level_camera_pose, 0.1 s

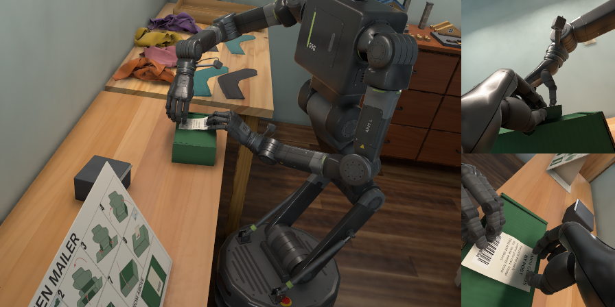R -64 684 1276, 0 100 -3, -7 -3 -100, 30, tips 15 24 124, 21 70 125, 4 69 125, -13 70 122, -27 72 109. L 31 686 1283, -89 25 39, 34 93 17, 0, tips 15 -41 124, 20 -51 125, 5 -54 124, -12 -55 121, -27 -49 109. Base. Camera 1580, 7 53 84, 99 -13 0
R484671569500600497493497400030t500500500i500500500m500500500r500500500l500500500 L508671571411525539534593517000t500500500i500500500m500500500r500500500l500500500 B500500500

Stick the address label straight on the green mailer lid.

R484674569500600497492496400030i501500500 L508671571411525539533593517000t501493497i500507497m499502499
